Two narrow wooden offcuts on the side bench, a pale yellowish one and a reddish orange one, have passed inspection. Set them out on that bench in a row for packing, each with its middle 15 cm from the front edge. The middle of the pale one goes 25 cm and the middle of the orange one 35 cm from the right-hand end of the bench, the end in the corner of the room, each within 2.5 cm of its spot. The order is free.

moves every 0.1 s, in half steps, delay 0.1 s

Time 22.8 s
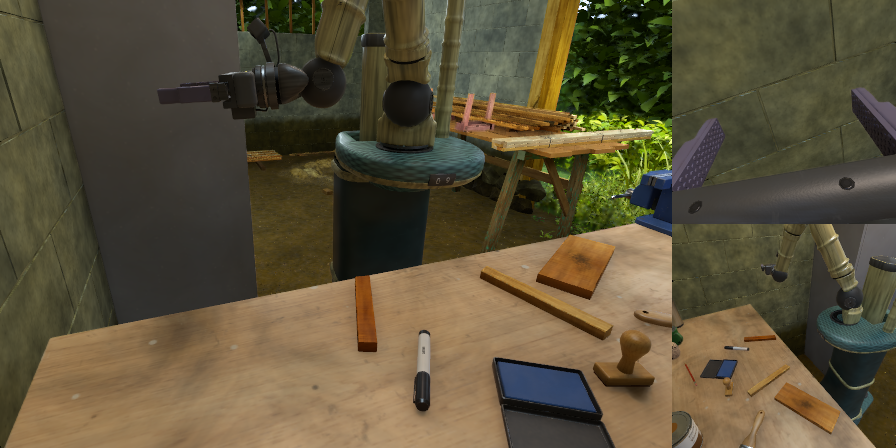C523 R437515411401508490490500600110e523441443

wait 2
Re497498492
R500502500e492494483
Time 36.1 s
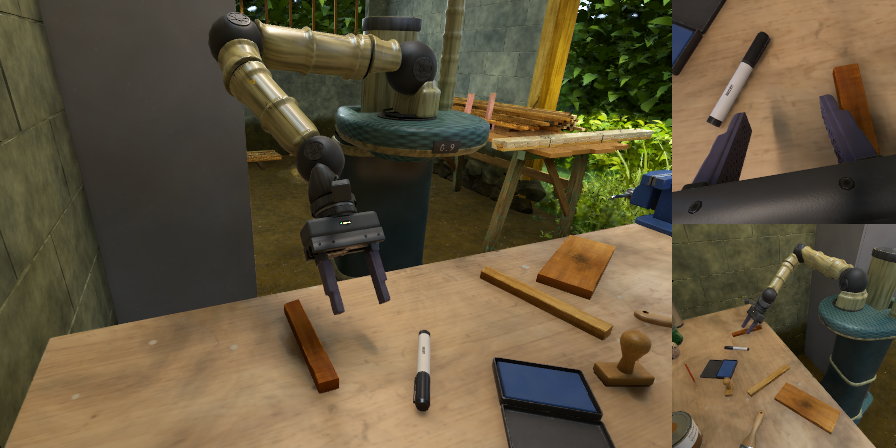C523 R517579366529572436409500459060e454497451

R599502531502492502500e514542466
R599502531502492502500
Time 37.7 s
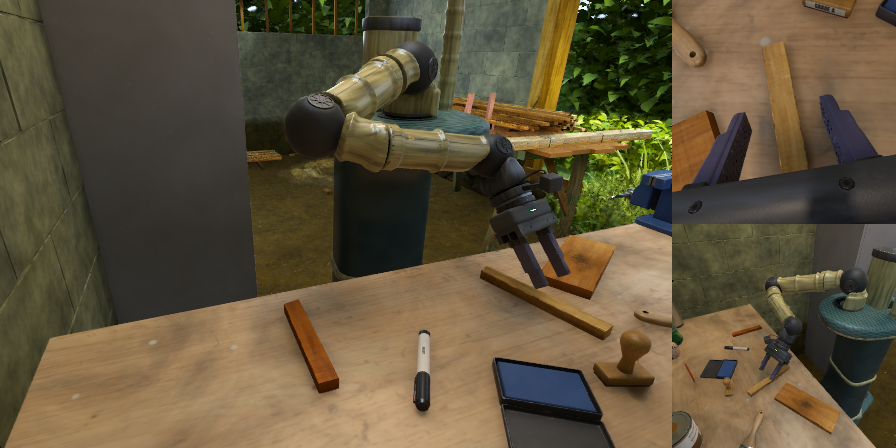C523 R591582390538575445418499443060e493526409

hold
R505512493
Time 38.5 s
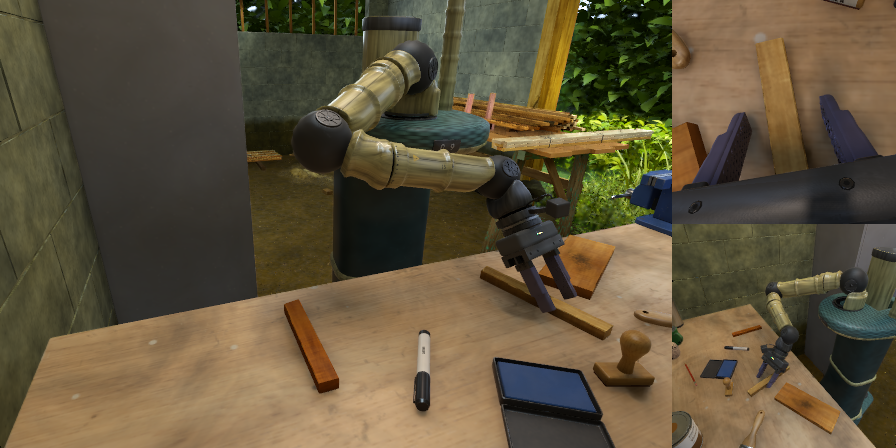C523 R594592385538575445418500443060e496533410

R500502500
hold
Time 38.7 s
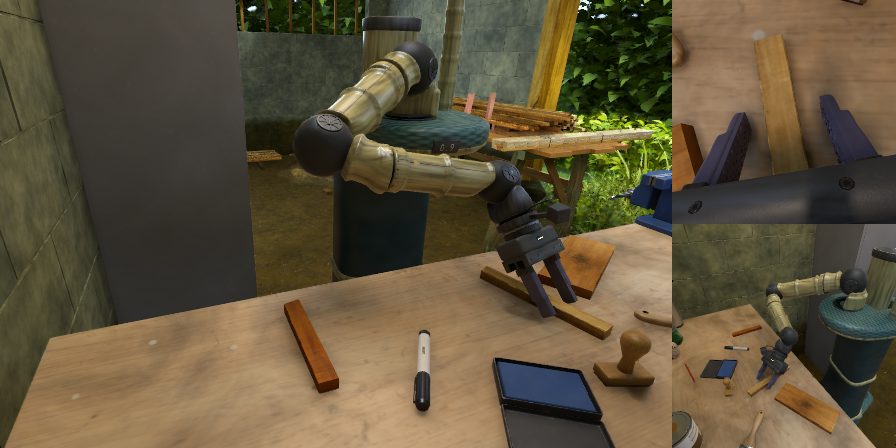C523 R594593385538575445418500443060e496533410

hold
R500500500500500500460
R500500500500500500460
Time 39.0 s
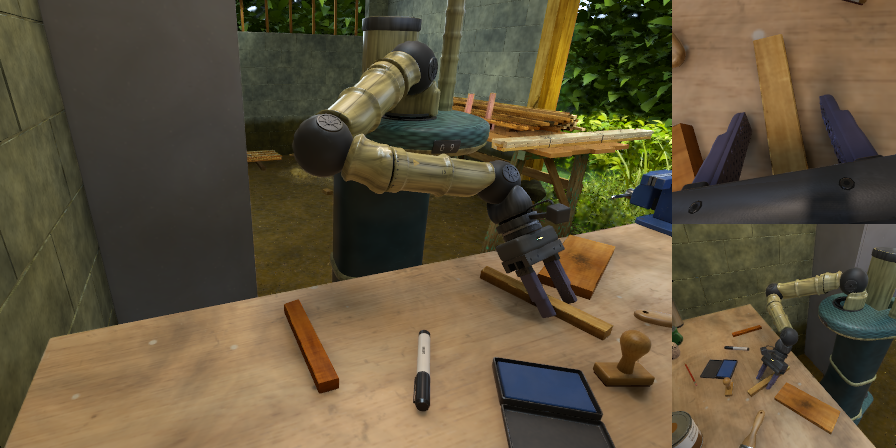C523 R594593385538575445418500443059e496533410

R500500500500500500460
R500498500500500500471
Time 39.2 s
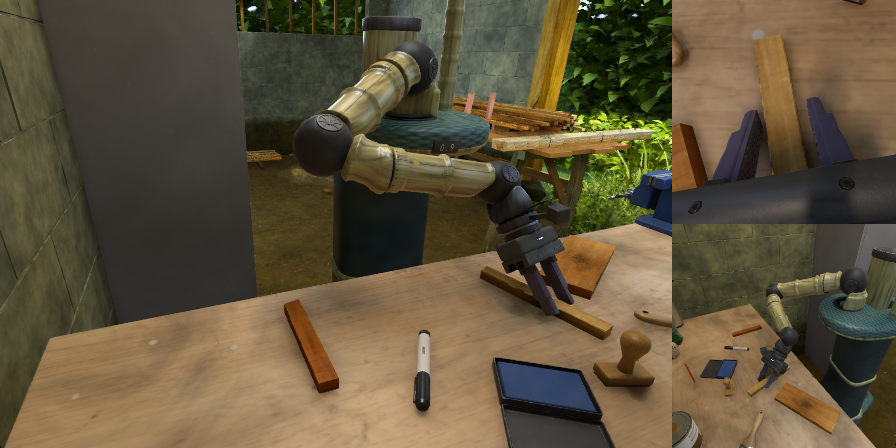C523 R594593385538575445418500443026e496533410

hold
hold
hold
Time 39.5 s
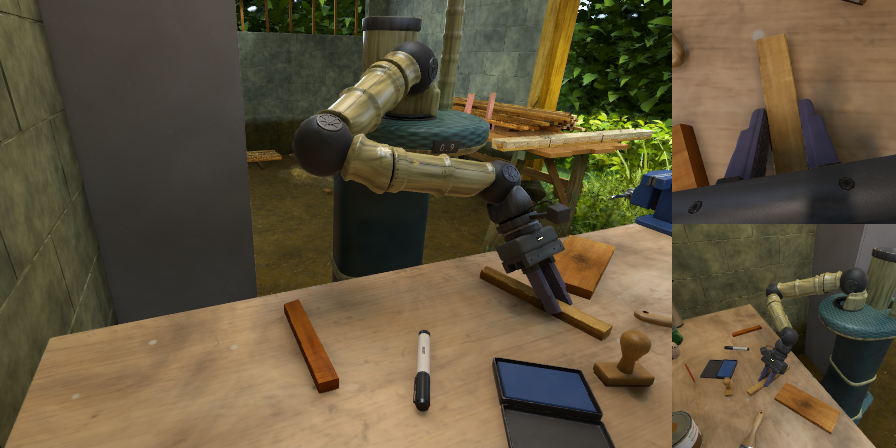C523 R594593385538575445418500443026e496533410

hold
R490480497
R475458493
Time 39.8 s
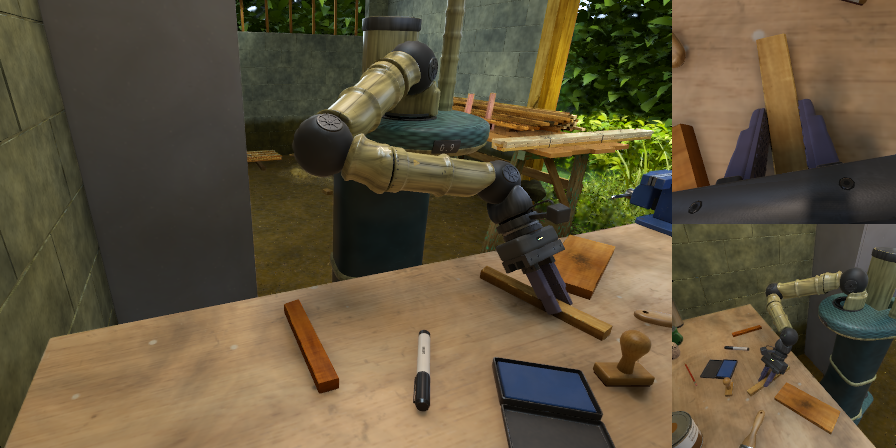C523 R594591385538575445418500443026e495531409

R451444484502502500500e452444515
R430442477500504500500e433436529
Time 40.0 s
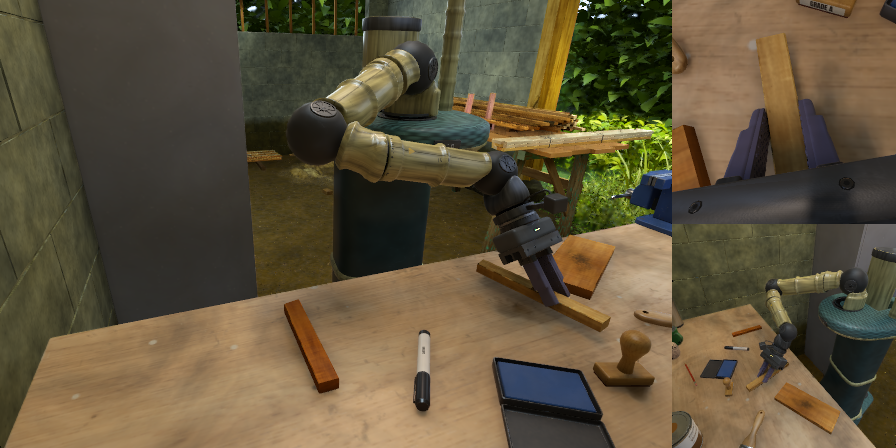C523 R589585383538575445418500443027e490525411

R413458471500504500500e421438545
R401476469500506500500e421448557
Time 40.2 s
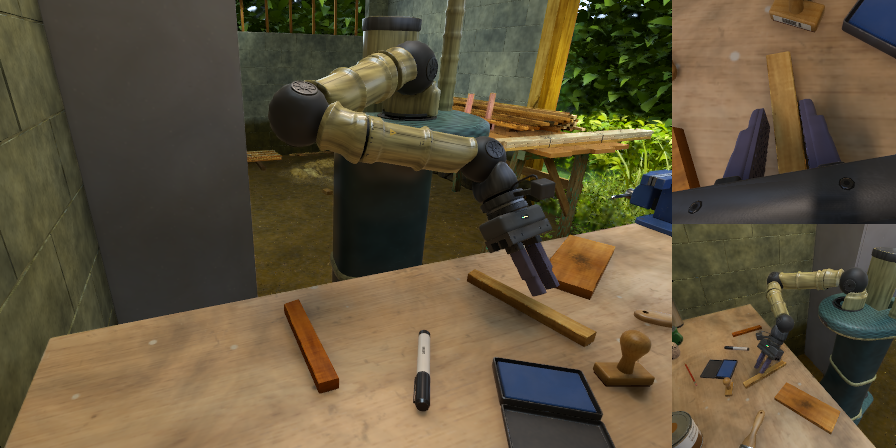C523 R579580380537575445417500444011e482518415

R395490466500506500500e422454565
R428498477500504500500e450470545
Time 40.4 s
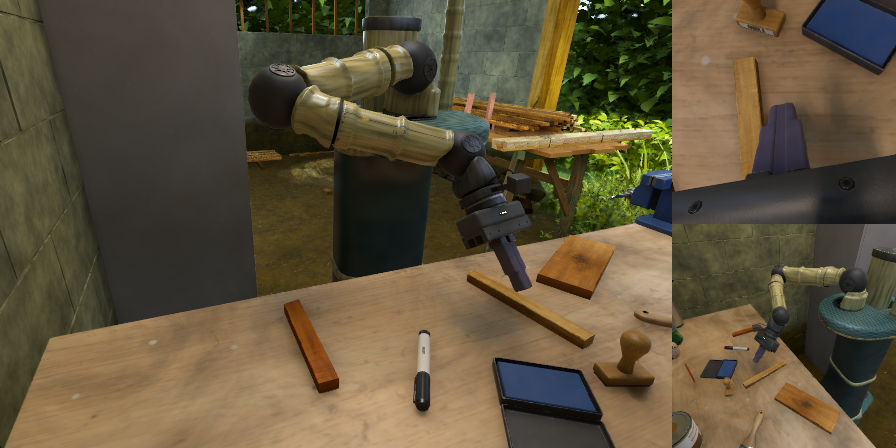C523 R568579376535575444416500446000e473513423

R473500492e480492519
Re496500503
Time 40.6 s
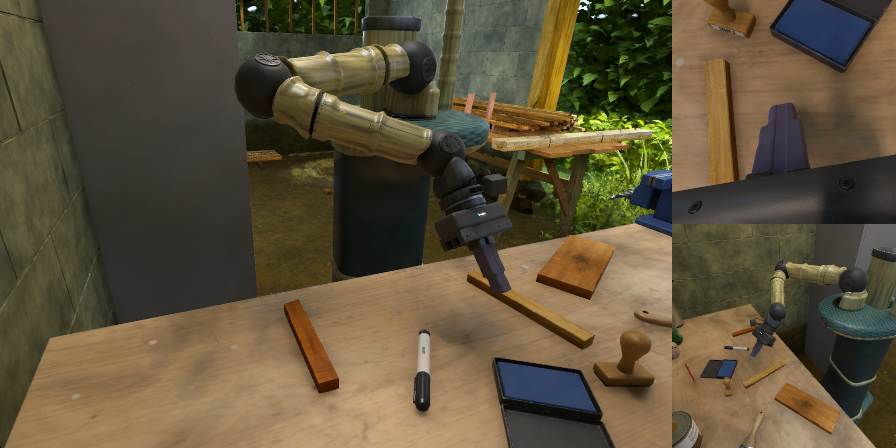C523 R564579375535575444415500447000e471512425

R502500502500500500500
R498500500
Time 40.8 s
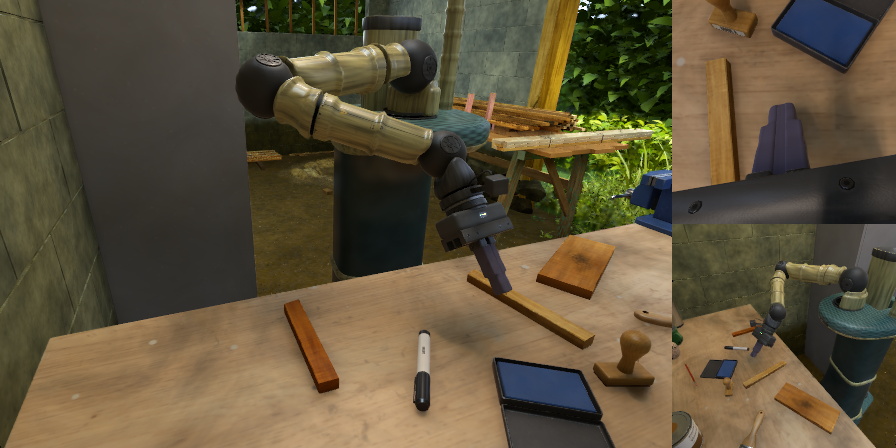C523 R565579376535575444415500447000e471512425

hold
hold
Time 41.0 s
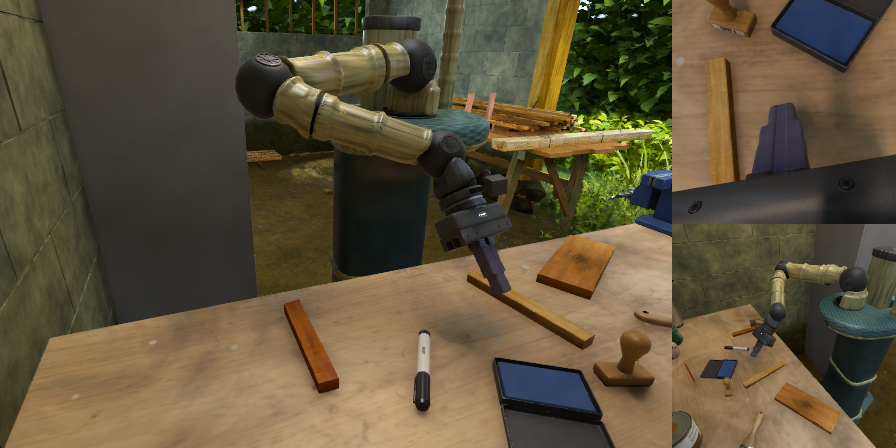C523 R564579375535575444415500447000e471512425

hold
R517502510500500500540
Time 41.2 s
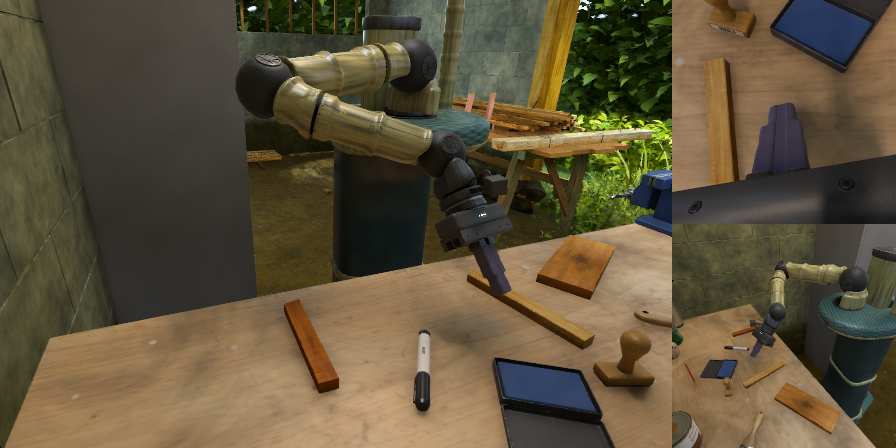C523 R564579375535575444415500447000e471512425

R539504521500502500540
R561508534500502500540e546542464
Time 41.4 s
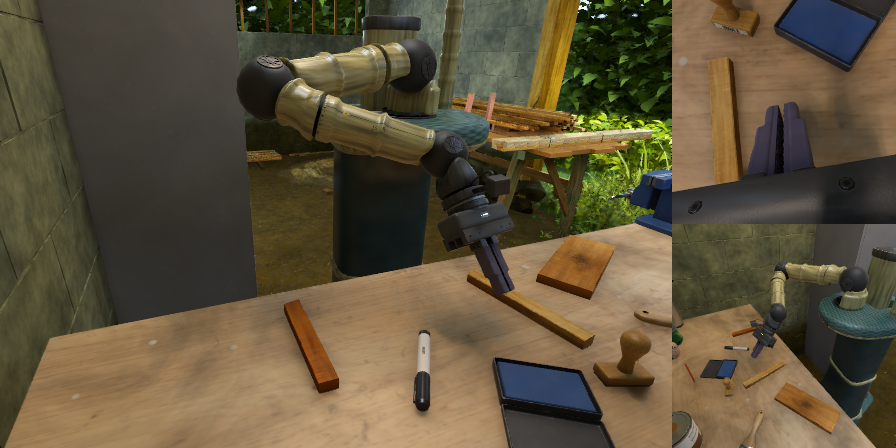C523 R568580378535575444415500448025e474514422

R574508541500502500536e555554458
R565508536
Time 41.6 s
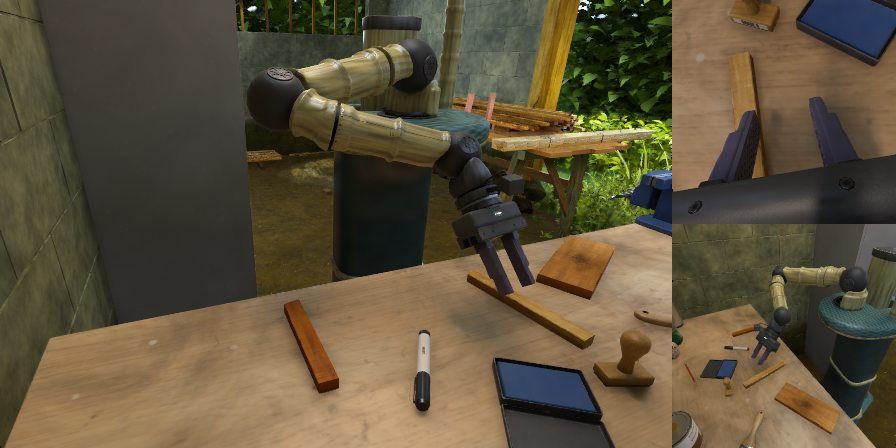C523 R576581382534575443414500448061e480520418

R548506526
R524504515
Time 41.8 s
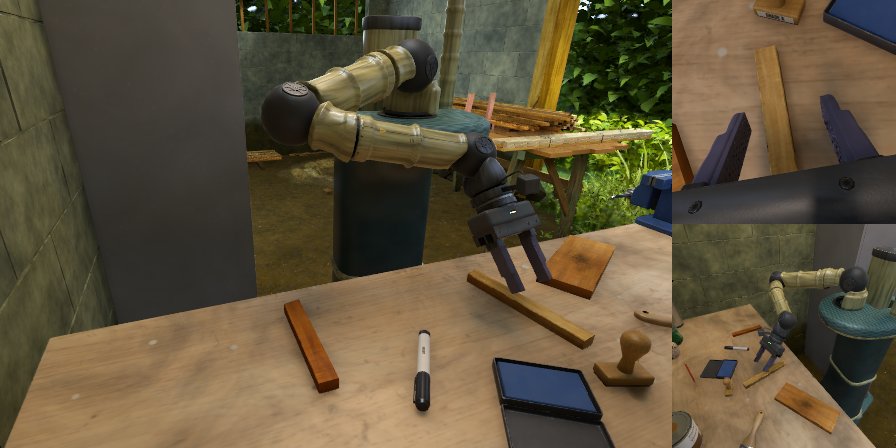C523 R582582385534575443414500449061e485523414

R507500505
hold
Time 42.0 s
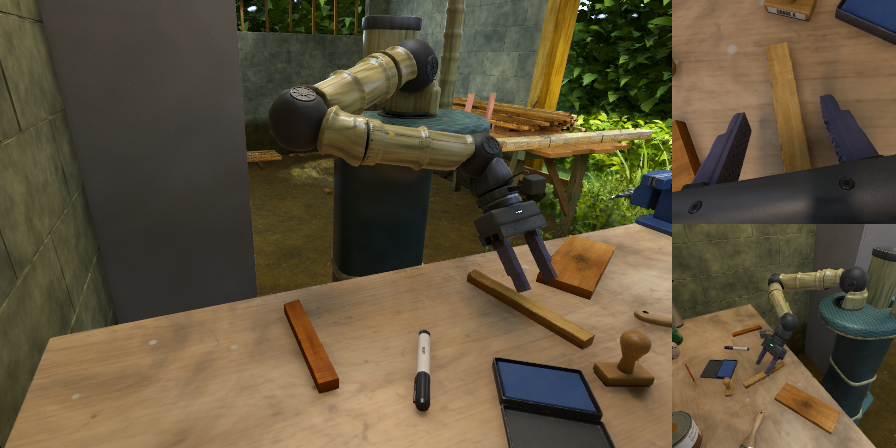C523 R583582385534575443414500449061e486524414

hold
R503514492
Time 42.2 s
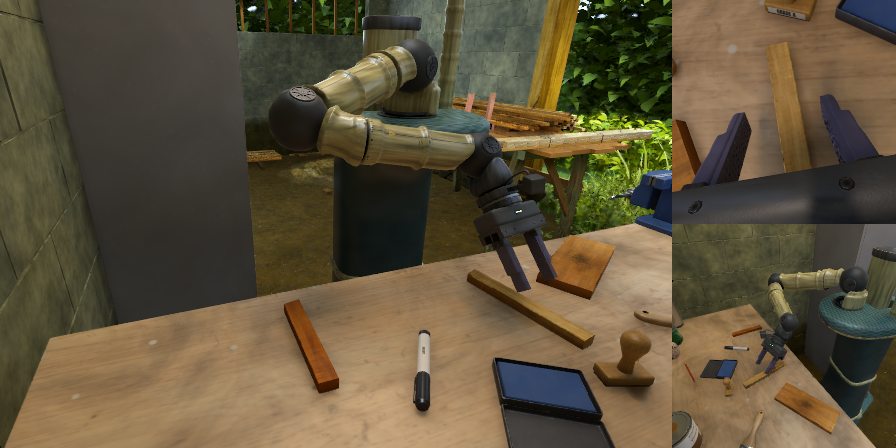C523 R583582385534575443414500448061e486523414

R506528485498500500500
R510540481e510536503
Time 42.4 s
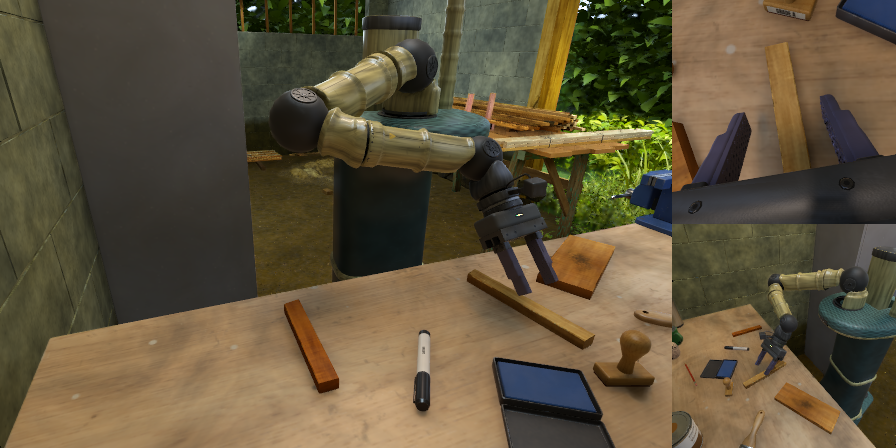C523 R583585384534575443414500449061e487525413

R510544481
R506536485
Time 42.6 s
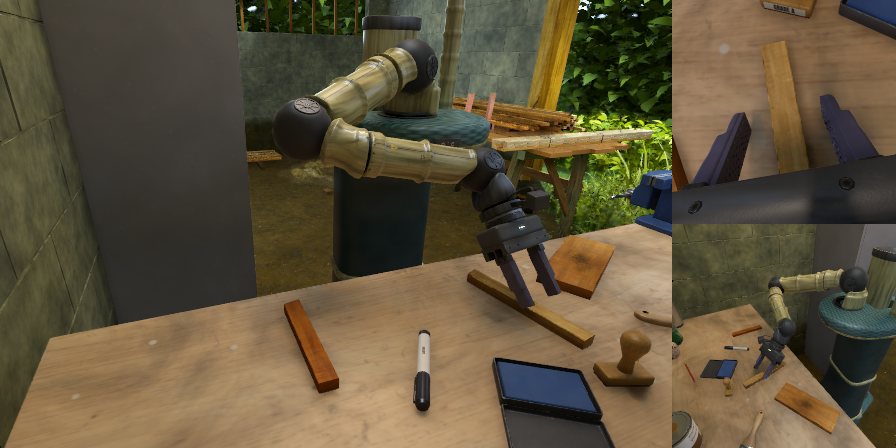C523 R584590381534575443414500449061e488530414

R505524491
hold
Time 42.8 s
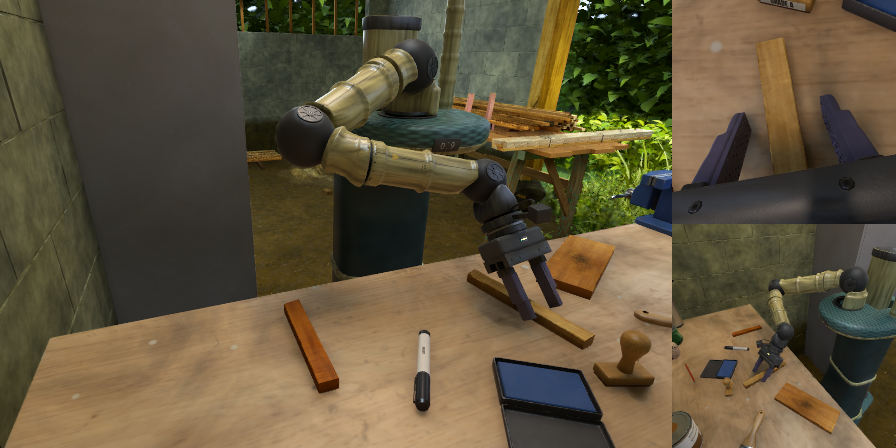C523 R585593380534575443414500448061e489531414

R500502502
hold
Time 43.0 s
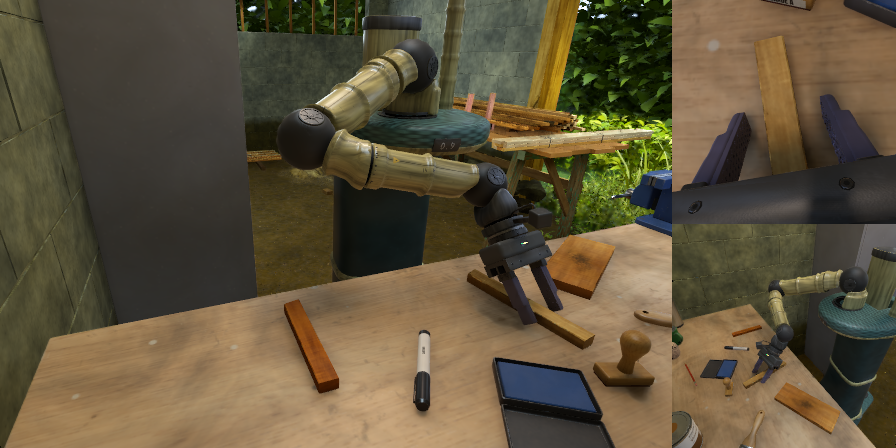C523 R585593380534574443414500449061e489531414

R500500500
R502500498500500500460
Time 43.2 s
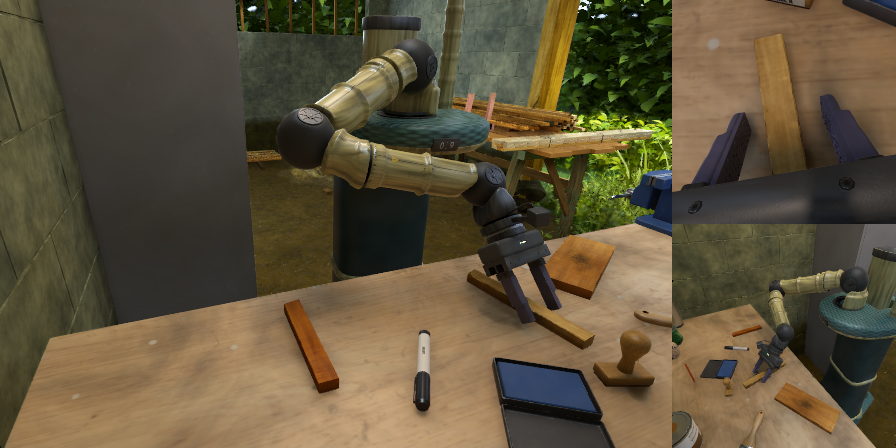C523 R585593380534574443414500449061e489531414

R502498500500500500460
R500498500500500500460
